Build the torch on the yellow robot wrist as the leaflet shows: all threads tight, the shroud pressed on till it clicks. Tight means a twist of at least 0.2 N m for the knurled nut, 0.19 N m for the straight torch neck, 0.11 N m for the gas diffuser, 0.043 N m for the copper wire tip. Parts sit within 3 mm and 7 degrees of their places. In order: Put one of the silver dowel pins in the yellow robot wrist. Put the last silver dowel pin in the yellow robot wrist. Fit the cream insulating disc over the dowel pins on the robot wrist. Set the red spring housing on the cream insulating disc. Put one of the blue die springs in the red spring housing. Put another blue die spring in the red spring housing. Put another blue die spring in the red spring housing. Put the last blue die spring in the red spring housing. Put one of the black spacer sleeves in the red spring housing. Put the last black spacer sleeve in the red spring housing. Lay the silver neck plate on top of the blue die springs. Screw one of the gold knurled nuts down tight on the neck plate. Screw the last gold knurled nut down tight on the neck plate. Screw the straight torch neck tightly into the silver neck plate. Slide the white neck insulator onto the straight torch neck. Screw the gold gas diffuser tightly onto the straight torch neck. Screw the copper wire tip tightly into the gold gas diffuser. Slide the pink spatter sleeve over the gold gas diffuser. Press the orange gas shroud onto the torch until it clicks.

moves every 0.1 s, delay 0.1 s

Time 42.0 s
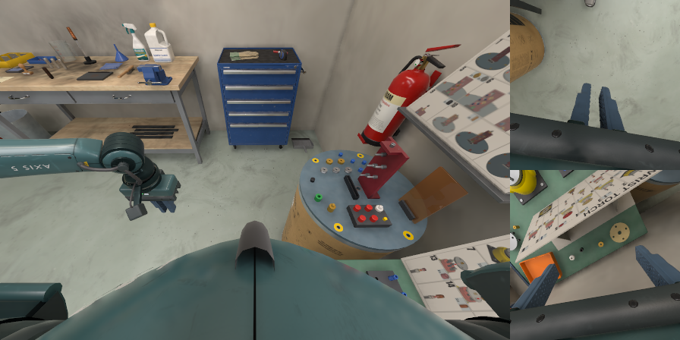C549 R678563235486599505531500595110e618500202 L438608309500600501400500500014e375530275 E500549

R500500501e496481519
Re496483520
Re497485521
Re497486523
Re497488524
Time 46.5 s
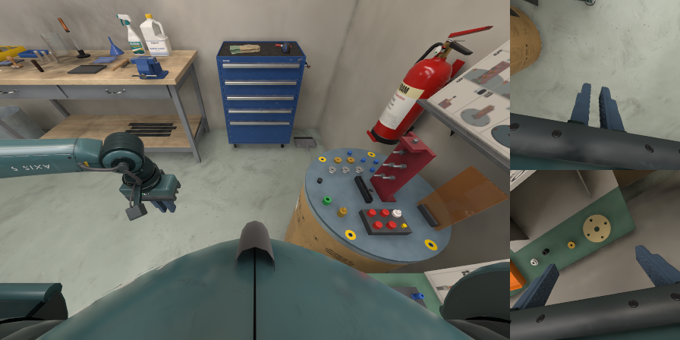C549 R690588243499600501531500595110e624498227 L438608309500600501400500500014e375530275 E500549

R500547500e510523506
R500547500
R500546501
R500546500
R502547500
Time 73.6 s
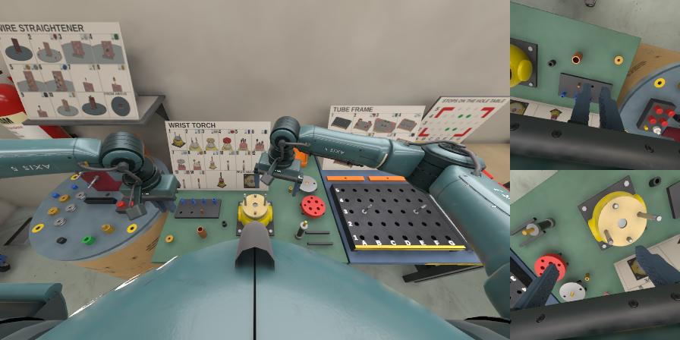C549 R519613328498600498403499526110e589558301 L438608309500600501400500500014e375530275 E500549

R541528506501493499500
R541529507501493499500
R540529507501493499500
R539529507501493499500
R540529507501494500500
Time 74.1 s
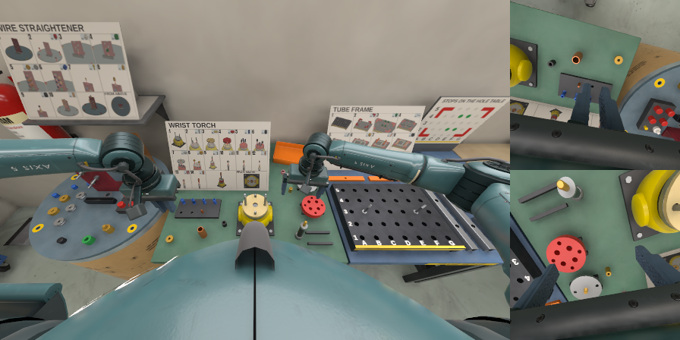C549 R542628332500600499401500512110e603560291 L438608309500600501400500500014e375530275 E500549

R538529506501494500500
R528529504501495499500
R516527503501496499500
R506516502
R501505500
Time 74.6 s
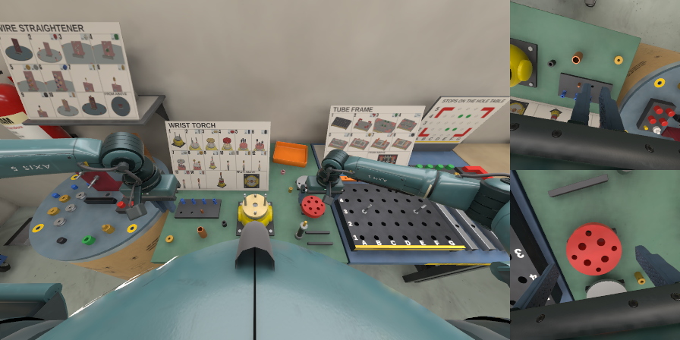C549 R559644335501600500400501502110e608563284 L438608309500600501400500500014e375530275 E500549

hold
hold
R500508501
R500516501
R499519500
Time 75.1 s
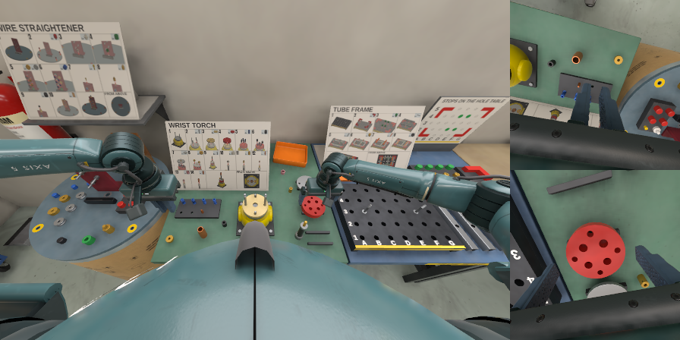C549 R559647335501600501400501501110e608565284 L438608309500600501400500500014e375530275 E500549

R499517500
R500513500
R500508500
hold
hold
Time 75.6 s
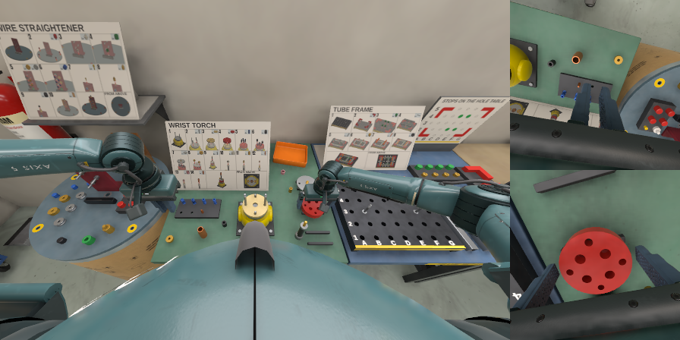C549 R559655335501600501400501501110e605568285 L438608309500600501400500500014e375530275 E500549

hold
R500500500500500500460
R500500500500500500460
R500500500500500500460
R500500500500500500460
R500500500500500500460
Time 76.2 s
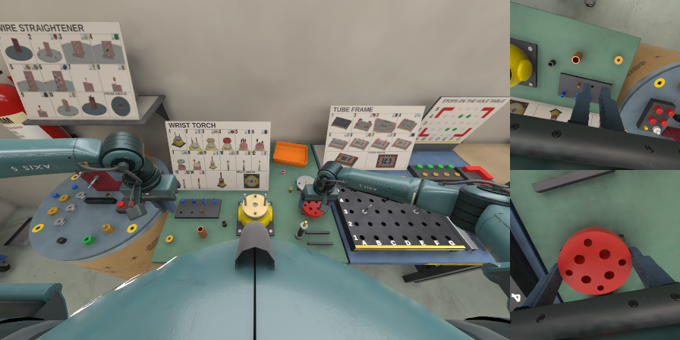C549 R559655335501600501400501501092e605568285 L438608309500600501400500500014e375530275 E500549

R500500500500500500490
R500500500500500500490
R500500500500500500490
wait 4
R499493500
R496486499
R490478499
R483472497
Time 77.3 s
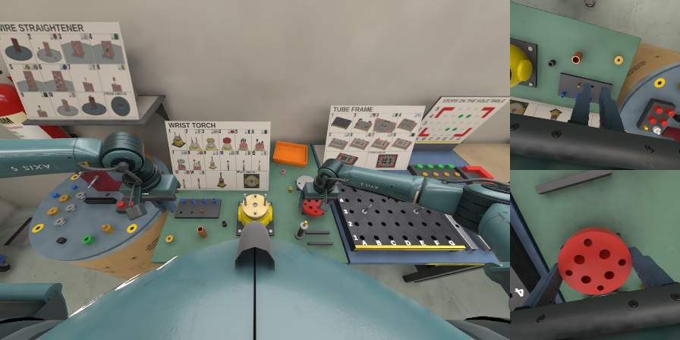C549 R558651334501600501400501501091e606567285 L438608309500600501400500500014e375530275 E500549

R474465496
R467461494
R464458494
R464458494
R464459494
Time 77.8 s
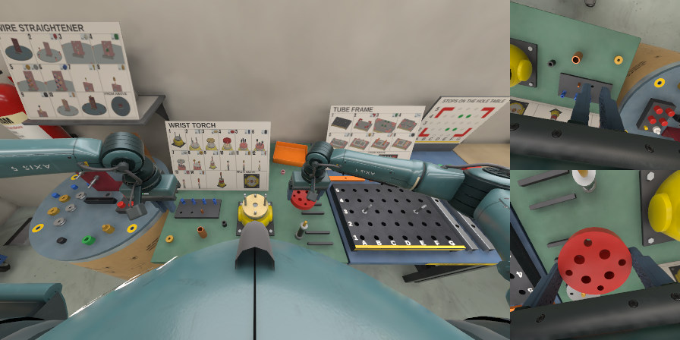C549 R542631332501600501400501501091e604562290 L438608309500600501400500500014e375530275 E500549

R463460494
R461463494
R458469493
R453482492
R449494492
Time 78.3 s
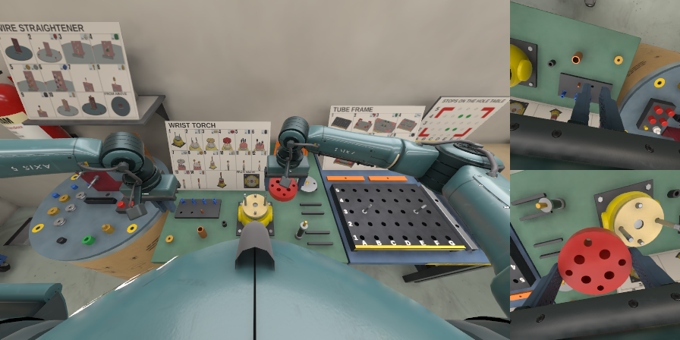C549 R519612329501600501400501502091e591557300 L438608309500600501400500500014e375530275 E500549

R453499492
R462499493
R479499496
R493499499
hold
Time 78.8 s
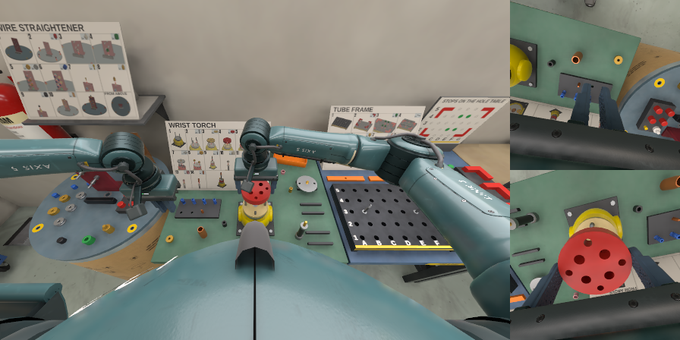C549 R500611325501600501400501501091e573558307 L438608309500600501400500500014e375530275 E500549

hold
R500503500
R500507500
R500507500
R500504500
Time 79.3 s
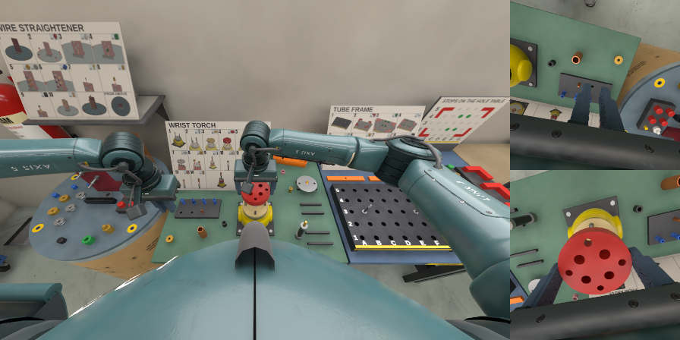C549 R500614326501600501400501501091e573559306 L438608309500600501400500500014e375530275 E500549

R500503500
R500504500
R500505500
R500505500
R500506500
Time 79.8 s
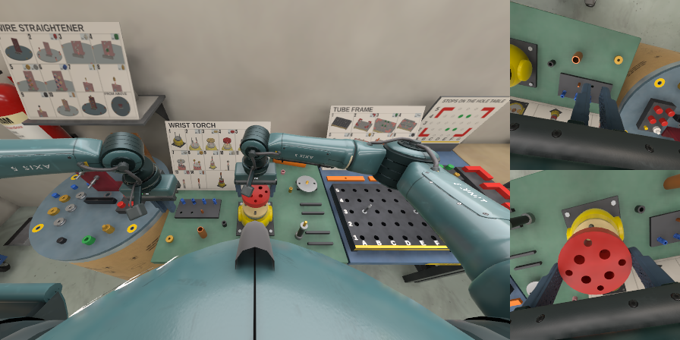C549 R500617326501600501400501501091e573560306 L438608309500600501400500500014e375530275 E500549

R500506500
R500504500
R500505500
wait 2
R499501501
R499497502
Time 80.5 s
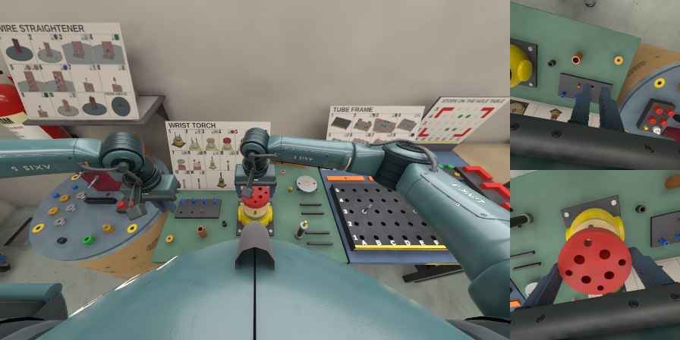C549 R500618326501600501400501501091e572561306 L438608309500600501400500500014e375530275 E500549

R499496502
hold
hold
hold
R502498499
R504498497
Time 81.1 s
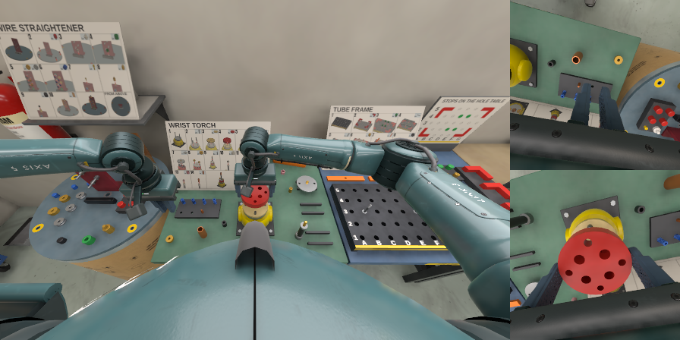C549 R500617326501600500400501501091e572560306 L438608309500600501400500500014e375530275 E500549

hold
R503499498
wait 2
R501499500
R500499501
hold
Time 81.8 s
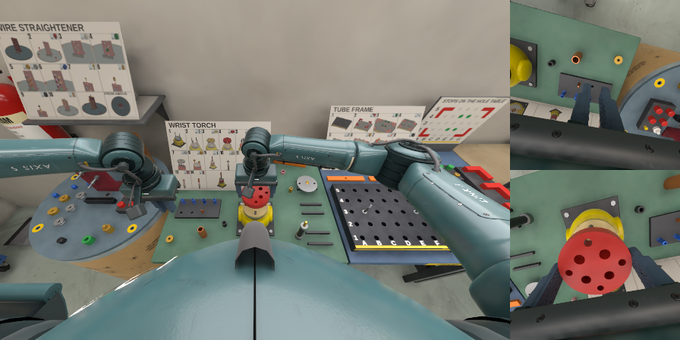C549 R500617325500600501400500501091e573560306 L438608309500600501400500500014e375530275 E500549

hold
R500499500
hold
hold
hold
R499499500
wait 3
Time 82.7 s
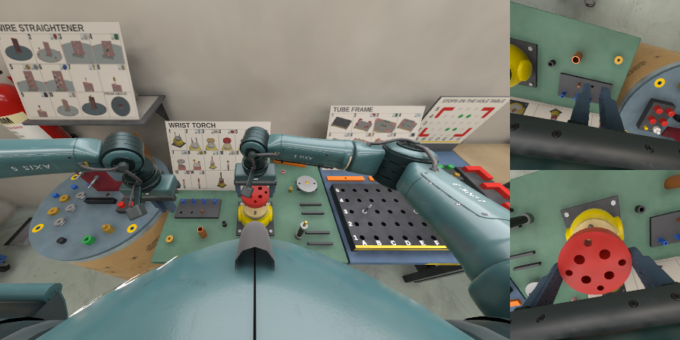C549 R500617326501600501400501501091e572560306 L438608309500600501400500500014e375530275 E500549

hold
hold
R500500500
R500502500
R500503499
R500503499
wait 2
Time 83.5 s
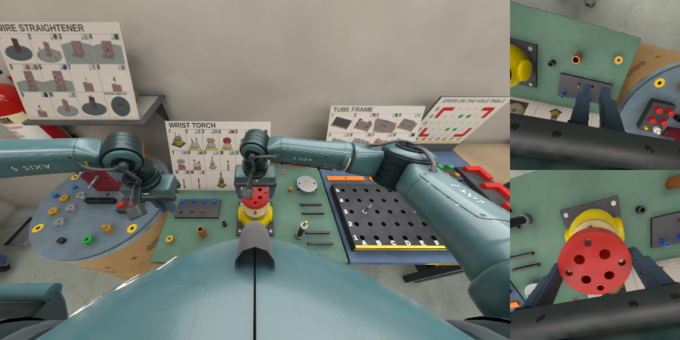C549 R500619326501600501400501501091e572561306 L438608309500600501400500500014e375530275 E500549

hold
R500502500
R500505500
R500507500
R500508500
R500508500
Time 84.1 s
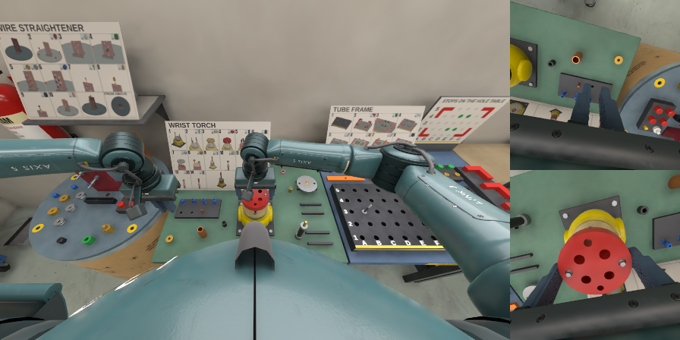C549 R500622326501600501400501501091e572562305 L438608309500600501400500500014e375530275 E500549

R500508500
R500508500
R500509500
R500509500
R500508500
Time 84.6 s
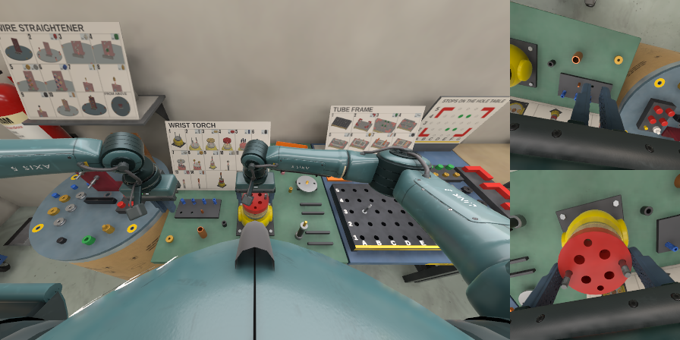C549 R500627326501600501400501501091e572564305 L438608309500600501400500500014e375530275 E500549

R500508500
R500508500
R500505500
R500503500
hold
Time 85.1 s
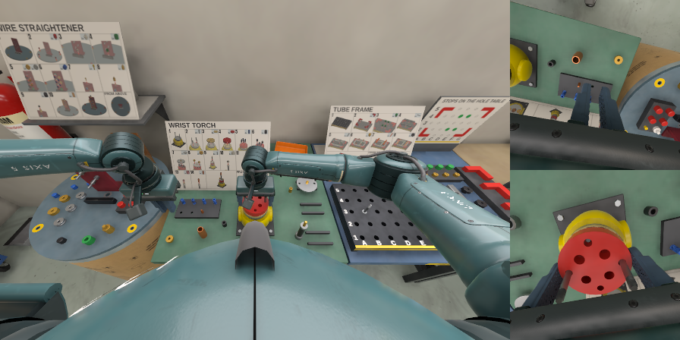C549 R500631326501600501400501501091e571566304 L438608309500600501400500500014e375530275 E500549

hold
hold
R500502499500500500512
hold
R500500500
hold
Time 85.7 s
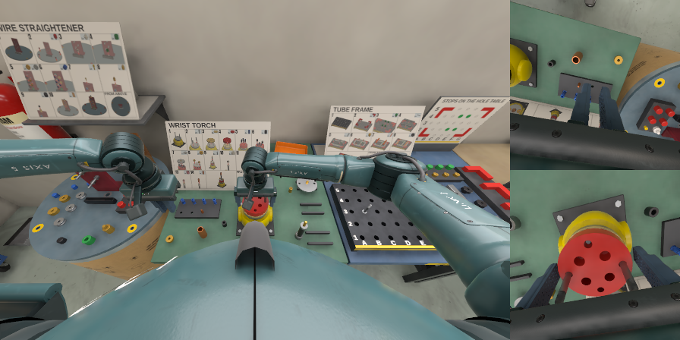C549 R500632326501600501400501501103e571567304 L438608309500600501400500500014e375530275 E500549

hold
hold
R500494500
R500488500e502498500
R500482500
R501476500 L501502502500500500517
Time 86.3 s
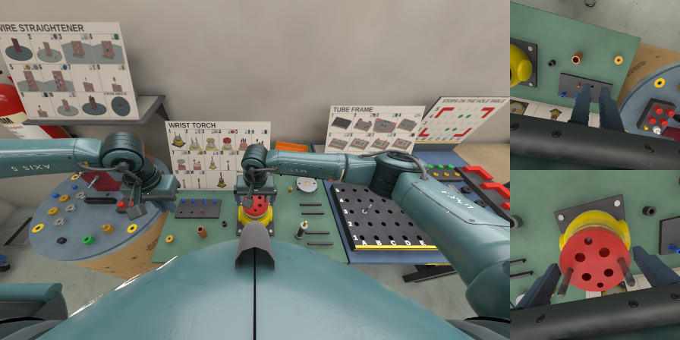C549 R500629326501600501400501501103e572566304 L438608309500600501400500500014e375530275 E500549

R502466499 L508514515
R507460498 L516526529
R523471494 L520532535
R539485489 L521532535
R546493486 L521532534
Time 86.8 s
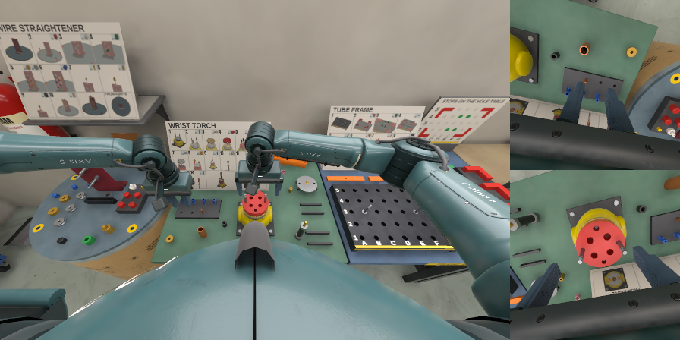C549 R505612324501600501400501501103e578559305 L444618319500600501400500500031e383534286 E500549

R547496486 L520532534
R547497486 L520532535
R547497486 L519532533501501499500
R547497486 L514532525
R547497486 L508529515
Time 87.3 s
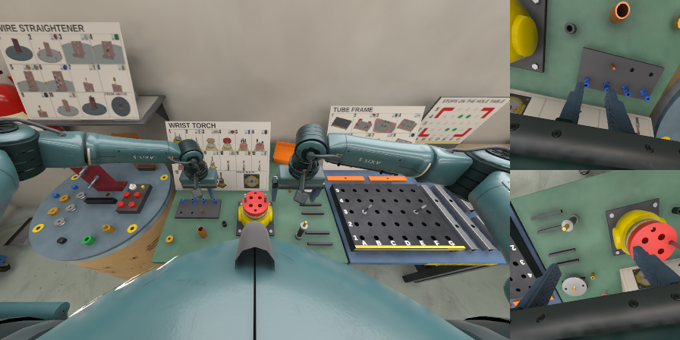C549 R531609316500600501400500502103e602555293 L455636338500600500400500501031e401545300 E500549

R547497486 L503517507
R545497486 L501505502
R540497488
R532498490
R518499495
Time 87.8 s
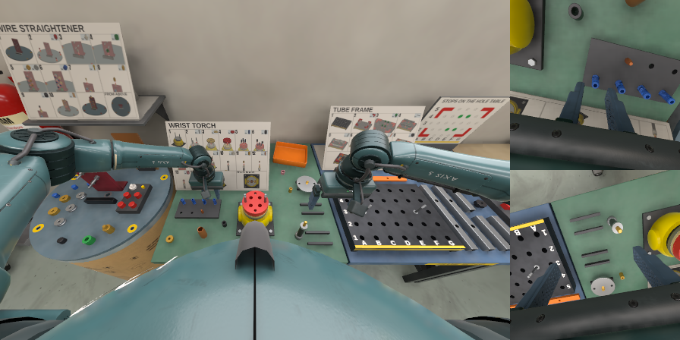C549 R555608309500600501400500501103e622549273 L457644342500600501400500502031e406550303 E500549

hold
R500500500
hold
L500501500
L500508500
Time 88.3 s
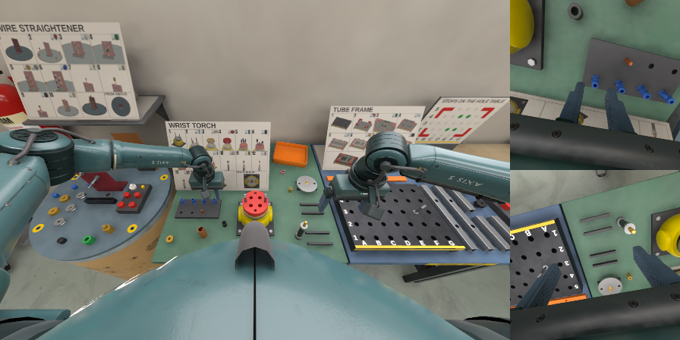C549 R560607307500600501400500501103e625548269 L457644342500600501400500501031e406550303 E500549

L500515501e507505503
L500517502e508507503
L500516501
L499512500
L499508500
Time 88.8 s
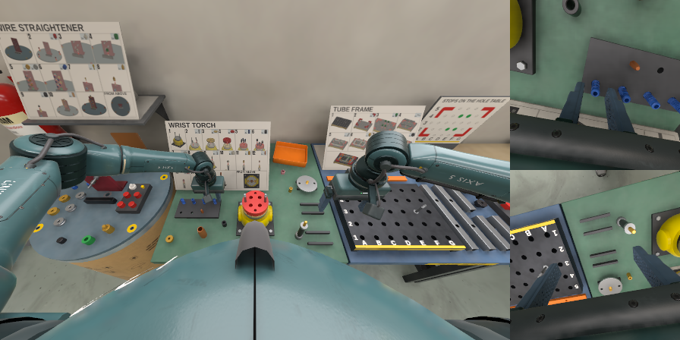C549 R560607307501600501400501501103e624548269 L457652342500600501400500502031e408553303 E500549

hold
hold
hold
L500500500500500500469
hold
hold
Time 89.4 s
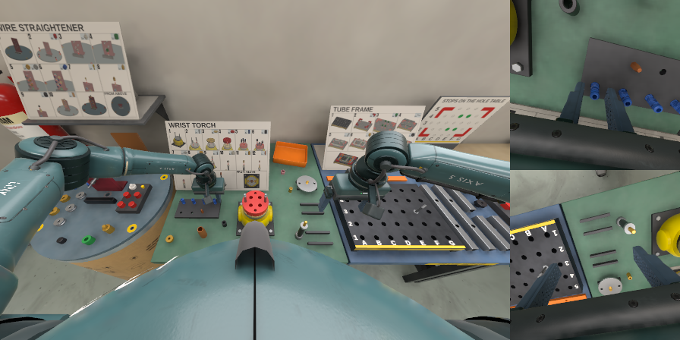C549 R560607307501600501400501501103e625548269 L457653342500600501400500502026e409554303 E500549

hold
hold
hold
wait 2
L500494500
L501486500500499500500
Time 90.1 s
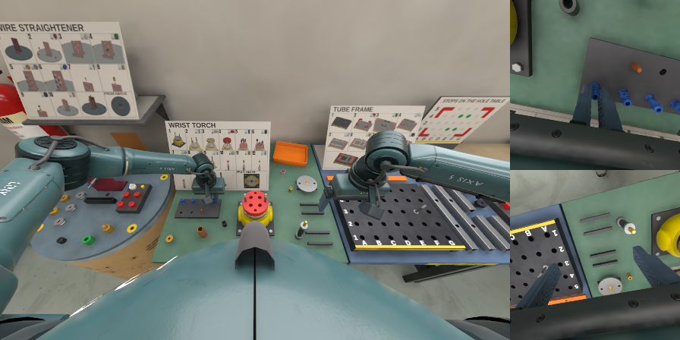C549 R560607307501600501400501501103e625548269 L457653342500600501400500502011e409554303 E500549

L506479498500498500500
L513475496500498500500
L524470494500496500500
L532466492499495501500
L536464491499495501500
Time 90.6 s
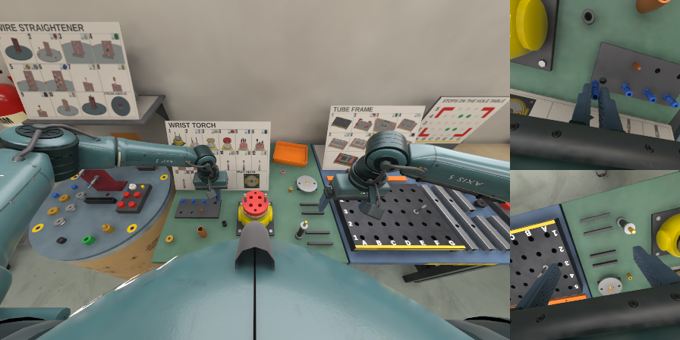C549 R560607307501600501400501501103e625548269 L463641341500600502400500497012e408548304 E500549

L537464491500495500500
L537465491500495500500
L537465491499495500500
L538466490499495500500
L539468490500495500500
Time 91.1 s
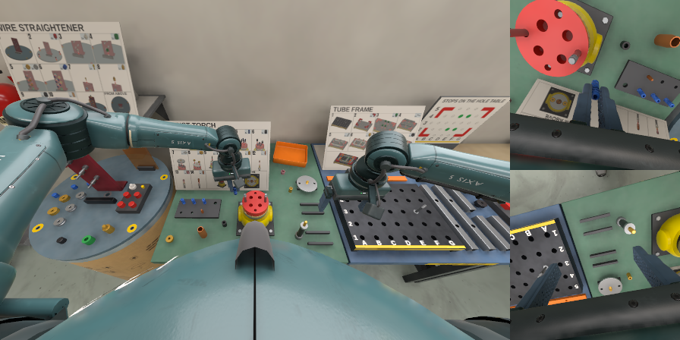C549 R560607307501600501400501502103e625548269 L484621336499600501401500487011e418539309 E500549

L541474490500495500500e531487507
L540484491500495500500e533492506
L526506494500495500500e523502504
L509525498500496499500
L500521500500498499500
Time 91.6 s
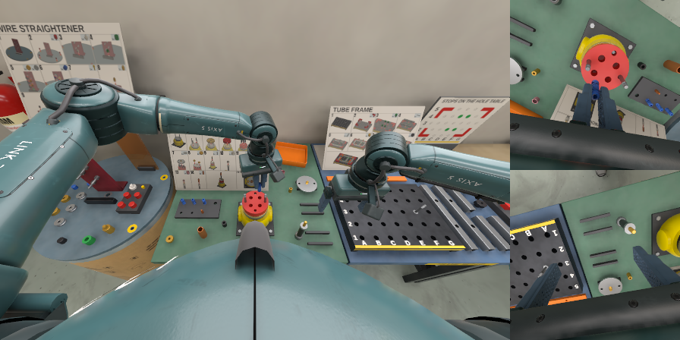C549 R560607307501600501400501501103e624548269 L503612331499600501403499477011e434535313 E500549

hold
hold
L500500500
L500501500
L500505500
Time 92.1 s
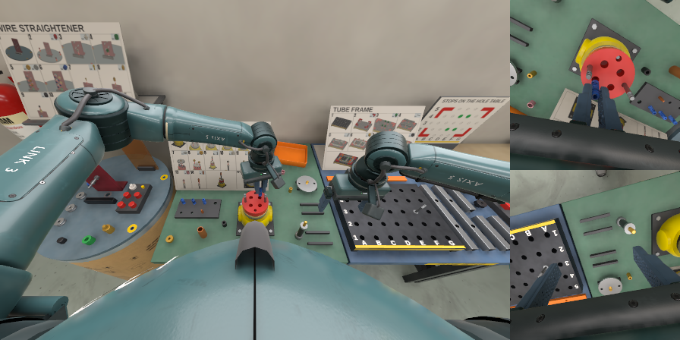C549 R560607307501600501400501501103e624548269 L504617331500600501403500476011e434538313 E500549

L500509500
L500508500
L500506501
L500504501
L500504500
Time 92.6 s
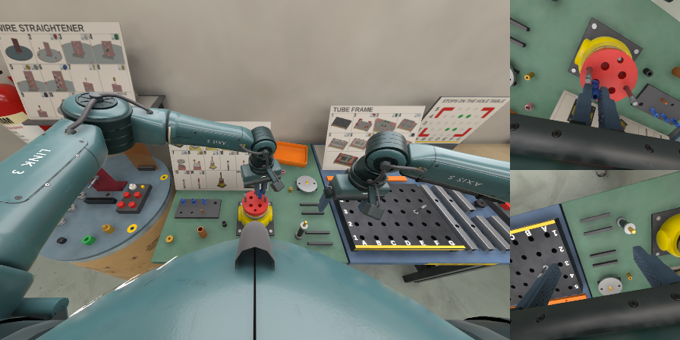C549 R560607307501600501400501501103e625548269 L504620331500600501403500476011e435540313 E500549

L500506500
L500507500
L500507500
L500507500
L500505500
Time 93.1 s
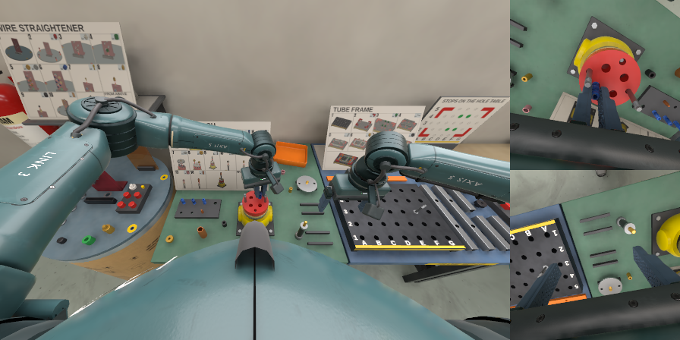C549 R560607307501600501400501502103e625548269 L504624331500600501403500476011e436542312 E500549

L500503500
hold
hold
L500501500500499500510
L500501500500500500507
hold
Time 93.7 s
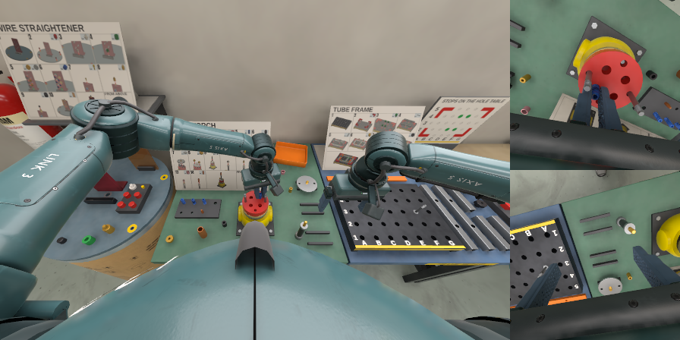C549 R560607307501600501400501501103e625548269 L504625331500600501403500475013e436543312 E500549

hold
hold
hold
L500493500
L500485500
L499476500
